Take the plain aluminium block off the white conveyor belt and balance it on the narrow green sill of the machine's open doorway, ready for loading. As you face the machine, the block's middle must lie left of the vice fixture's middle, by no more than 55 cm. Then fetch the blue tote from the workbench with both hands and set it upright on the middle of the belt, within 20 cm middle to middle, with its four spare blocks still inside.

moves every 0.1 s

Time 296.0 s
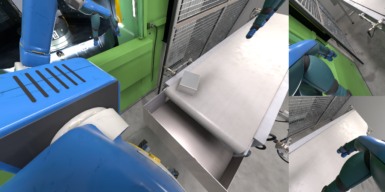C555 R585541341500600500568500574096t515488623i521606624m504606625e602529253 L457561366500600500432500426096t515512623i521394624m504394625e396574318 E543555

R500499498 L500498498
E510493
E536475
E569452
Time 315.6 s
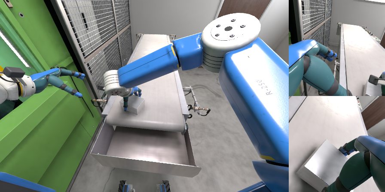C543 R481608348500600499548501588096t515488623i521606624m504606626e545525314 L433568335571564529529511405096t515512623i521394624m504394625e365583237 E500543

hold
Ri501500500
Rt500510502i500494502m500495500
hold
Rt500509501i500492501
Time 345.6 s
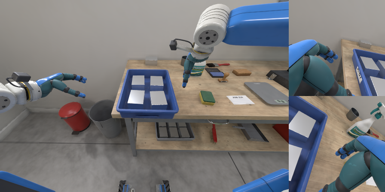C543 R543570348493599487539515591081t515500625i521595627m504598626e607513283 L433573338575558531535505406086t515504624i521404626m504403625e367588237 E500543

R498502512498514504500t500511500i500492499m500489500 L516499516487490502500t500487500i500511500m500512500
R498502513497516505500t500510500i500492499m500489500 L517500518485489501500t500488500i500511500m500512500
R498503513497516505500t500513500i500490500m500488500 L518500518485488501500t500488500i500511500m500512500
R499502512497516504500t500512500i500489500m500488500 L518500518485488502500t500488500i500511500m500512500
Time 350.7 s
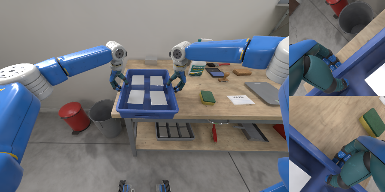C543 R537603373450586501586550498025t515526625i521566626m504566626e588530307 L467603375550587499587450498025t515474625i521434626m504433626e409551312 E500543

Rt500505500i500494500m500494500 Lt500495500i500506500m500506500
Rt500505500i500493500m500494500 Lt500495500i500506500m500506500
Rt500506500i500494500m500494500 Lt500495500i500506500m500506500
Rt500506499i500493499m500494499 Lt500495500i500507500m500506500
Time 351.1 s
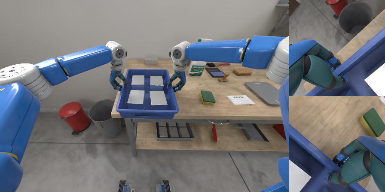C543 R537603373450586501586550498011t515532625i521558626m504558626e588530307 L467603375550587499587450498011t516468625i521442626m504441626e409551312 E500543

Rt500506499i500493499m500494499 Lt499495500i500507500m500506500
Rt500505500m500494500 Lt499495499i500502499m500506499
Rt500505499i500496499m500498499 Lt500498499i500503498m500502499
Rt502516494i499490495m501495496 Lt501489496i499511496m500504497
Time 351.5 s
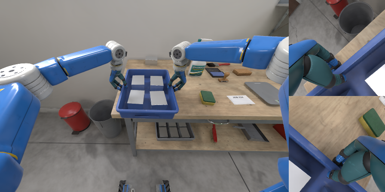C543 R538603373450587501586550498004t515535625i521554626m504554626e588530307 L467603375550587499587450498004t515464625i521445626m504445626e409551312 E500543

Rt503526488i499484492m501492494 Lt502479492i498517494m500507496
Rt503526488i499483492m501490495 Lt503472488i498522491m501510495
Ri498483492
Ri495484492
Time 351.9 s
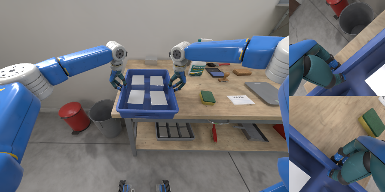C543 R538603372451587501587549498001t516537624i525552625m504554625e588530307 L467603375549587499587451498001t515463624i520447626m505446625e410551312 E500543

Li499520490
hold
hold
R500490499e499495499 L500490498
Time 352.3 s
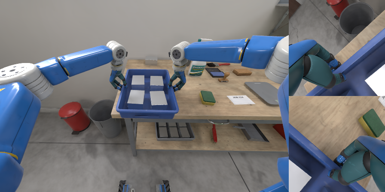C543 R537603373451587501587549498001t515537624i519552624m504554625e588530307 L467603374549587499587451498001t515463624i521447626m505446625e410551312 E500543

R500482499 L500482499
R501472498 L500472499
R501461497 L499461497
R502451495 L498450495
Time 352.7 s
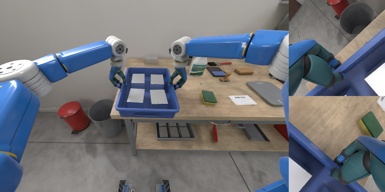C544 R537598370451587499587549497002t515540623i518556626m504557626e587526302 L467598372549587497587451499002t516460624i521444627m505444626e410548308 E500543

R502442492 L497442491
R504432490 L495431490e505472498
R504435490 L495435490e507466497
R504444492 L494444493502499499500e507468496
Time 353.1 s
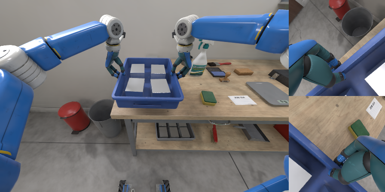C544 R537579371450587500587550498002t515539623i518556626m504556626e587520300 L467579373549587497587451498002t516461624i521444627m505444626e411539309 E500543

R504459493 L495458493e506476496
R504471495 L494470495e504486498
L494479494e502493499
Le501498500
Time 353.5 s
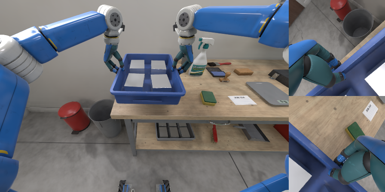C544 R537574371450587499587550498002t515540623i518556626m504557626e586517299 L467574373549587497587451498002t516461624i521444627m505444626e413533307 E500543

Le501498500
Le501498500
L495484492e501497499
Le501497499
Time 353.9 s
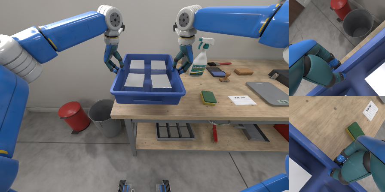C544 R537574371450587499587550498002t515540623i518556626m504557626e586517299 L467574373549587497587451498002t516461624i521444627m505444626e413533307 E500543

B500501501
B499503506
B497506513
B494510520
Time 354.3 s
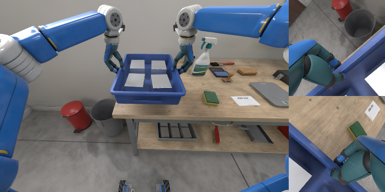C544 R537574371450586499586550498002t515540623i518556626m504557626e586517298 L467574373549587497587451498002t516461624i521444627m505444626e412533308 E500543

B492515528
B490518535
B488521541
B486524547
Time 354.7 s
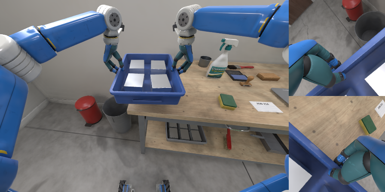C544 R536574371450587499587550498002t515540623i518556626m504557626e588517298 L466574373549587497587451498002t516461624i521444627m505444626e414533309 E500543

B485527554
B483529560
B481531565
B479535571
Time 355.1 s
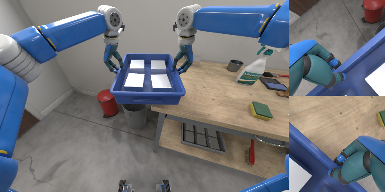C544 R537574371450586499586550498002t515540623i518556626m504557626e589517297 L467574372549587497587451498002t516461624i521444627m505444626e416533310 E500543

R502483490 B478537575
B477538578
B475540581
B474541584
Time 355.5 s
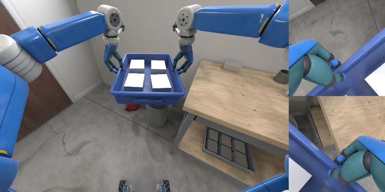C544 R537574371450587499587550498002t515540623i518556626m504557626e591517297 L467574372549587497587451498002t516461624i521444627m505444626e417533310 E500543

B474542587
B473543589
B474543588
B473544589
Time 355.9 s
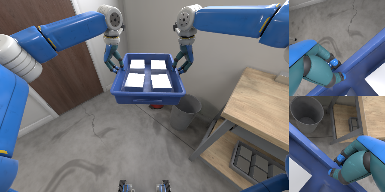C544 R537574371450587499587550498002t515540623i518556626m504557626e592517296 L467574372549587497587451498002t516461624i521444627m505444626e418533310 E500543

B473543590
B473543588
B474542587
B474542585
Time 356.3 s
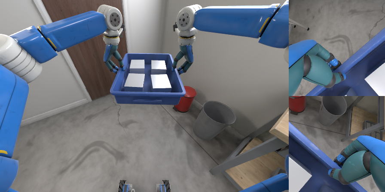C544 R537574371450587499587550498002t515540623i518556626m504557626e592517297 L467574372549587497587451498002t516461624i521444627m505444626e418533310 E500543

B475540583
B476539579
B477537577
B479535572
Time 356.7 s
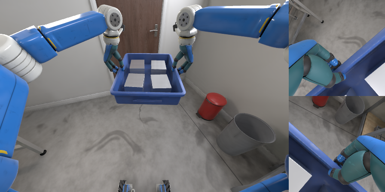C544 R537574371450587499587550498002t515540623i518556626m504556626e591517297 L467574373549587497587450498002t516461624i521444627m505444626e418533310 E500543

B481533567
B482531562
B483528557
B485524550
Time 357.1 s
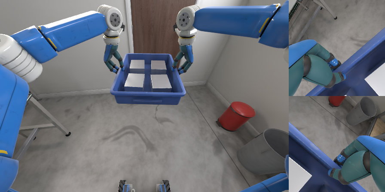C544 R537574371450587499587550498002t515540623i518556626m504556626e591517298 L467574373550587497587450498002t516461624i521444627m505444626e417533309 E500543

B487522544
B490519537
B492515530
B494511524
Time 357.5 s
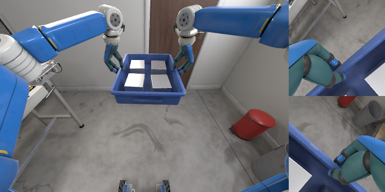C544 R538574371450587499587550498002t515540623i518556626m504556626e589518299 L467574373549587497587450498002t516461624i521444627m505444626e416533309 E500543

B495508517
B498505509
B500502504
B503501506
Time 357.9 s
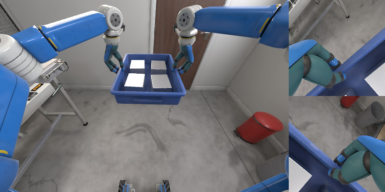C544 R538574371450587499587550498002t515540623i518556626m504556626e587518299 L467574373549587497587451498002t516461624i521444627m505444626e414533308 E500543

B506503512
B510505519
B514508527
B518510535
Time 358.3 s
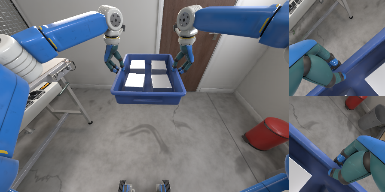C544 R537574371450586499586550498002t515540623i518556626m504557626e586518297 L467574373549587497587451498002t516461624i521444627m505444626e413533308 E500543

B521512541
B523513547
B526515553
B529516559
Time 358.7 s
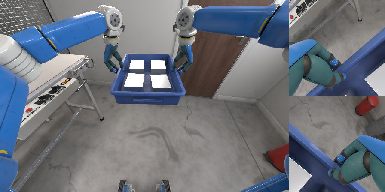C544 R537574371450587499587550498002t515540623i518556626m504557626e588517296 L467574373549587497587451498002t516461624i521444627m505444626e414533307 E500543

B531518564
B534520570
B535522573
B538523578
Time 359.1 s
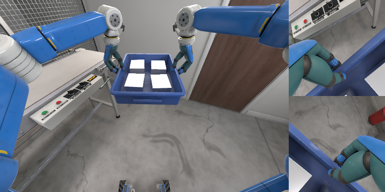C544 R537574371450586499586550498002t515540623i518556626m504557626e588517295 L466574373549587497587451498002t516461624i521444627m505444626e415533307 E500543

B539524580
B540525584
B541526587
B542526588
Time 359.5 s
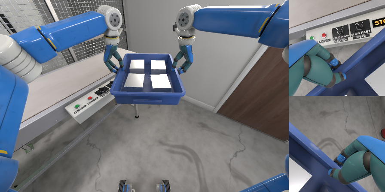C544 R537574371450587499587550498002t515540623i518556626m504557626e589517294 L467574373549587497587451498002t516461624i521444627m505444626e416533307 E500543

B543526589
B543527589
B542527589
B542527589
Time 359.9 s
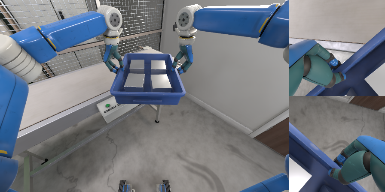C544 R537574371450586499586550498002t515540623i518556626m504557626e589517293 L467574373549587497587451498002t516461624i521444627m505444626e416533307 E500543

B542526588
B541525586
B540525584
B538524580
